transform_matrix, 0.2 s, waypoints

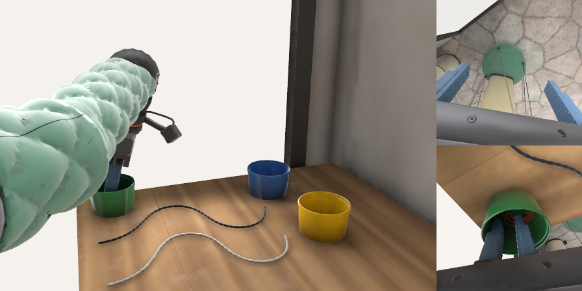R 908 -211 31, -13 21 -97, -84 -54 -1, 18. L 443 37 396, 0 0 -100, 0 -100 0, 110. Camera 386 -688 354, 84 43 -33, 45 -89 -1
right matrix: 0.524 -0.842 -0.128 0.908 -0.816 -0.539 0.210 -0.211 -0.246 -0.005 -0.969 0.031; gripper: 0.018
left matrix: 1.000 0.000 -0.002 0.443 0.000 -1.000 0.002 0.037 -0.002 -0.002 -1.000 0.396; gripper: 0.110

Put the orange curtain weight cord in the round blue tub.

right matrix: 0.527 -0.838 -0.137 0.911 -0.813 -0.545 0.204 -0.212 -0.246 0.004 -0.969 0.015
left matrix: 1.000 0.000 0.000 0.443 0.000 -1.000 0.001 0.037 0.000 -0.001 -1.000 0.396
